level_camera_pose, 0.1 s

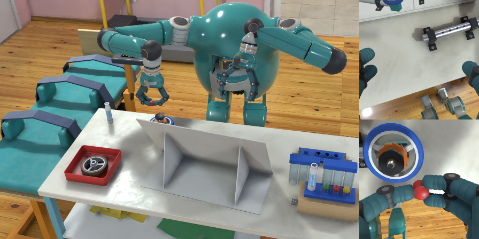R -178 984 1453, -10 99 4, -96 -11 27, 8, tips 0 -13 129, 12 11 131, -12 12 130. L 137 925 1409, -30 87 -39, -80 -1 60, 108, tips 0 63 145, 12 -62 147, -12 -62 146. Base. Camera 1128, -4 59 81, 100 8 0
R456746613490599504404489527008t500500500i500500500m500500500 L534731602470587461420499560108t500500500i500500500m500500500 B500500500

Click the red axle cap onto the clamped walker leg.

R461748607490599503404489527000t500518487i500484490m500485490 Li500499500
